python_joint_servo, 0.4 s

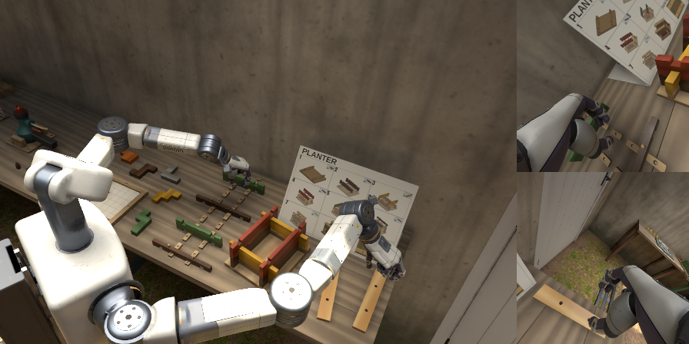R joints 89 27 -83 46 48 -90 84, 747 -363 995, 0 0 -100, 41 -91 0, 54, tips 15 12 124, 24 81 125, 6 81 125, -10 40 66, -22 39 59. L joints 91 47 -95 93 66 -58 45, 652 221 954, -1 1 -100, -99 15 1, 24, tips 15 -27 125, 24 -67 126, 7 -66 125, -10 -40 66, -21 -39 59. Torso joints 671. Base. Camera -14 -735 1994, 47 60 -64, 80 -60 2
right.servo_j([1.556, 0.469, -1.454, 0.808, 0.846, -1.571, 1.462])
right.gripper.move(0.054)
right.move_thumb(0.015, 0.012, 0.124)
right.move_index(0.024, 0.081, 0.125)
right.move_middle(0.006, 0.081, 0.125)
right.move_ring(-0.010, 0.040, 0.066)
right.move_little(-0.022, 0.039, 0.059)
left.servo_j([1.591, 0.828, -1.664, 1.618, 1.145, -1.008, 0.781])
left.gripper.move(0.024)
left.move_thumb(0.015, -0.027, 0.125)
left.move_index(0.024, -0.067, 0.126)
left.move_middle(0.007, -0.066, 0.125)
left.move_ring(-0.010, -0.040, 0.066)
left.move_little(-0.021, -0.039, 0.059)
torso.move(0.671)
base.move(0.000, 0.000, 0.000)

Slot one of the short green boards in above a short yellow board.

right.move_little(-0.021, 0.040, 0.059)
left.servo_j([1.546, 0.761, -1.667, 1.432, 1.033, -1.063, 1.002])
left.move_little(-0.022, -0.039, 0.058)
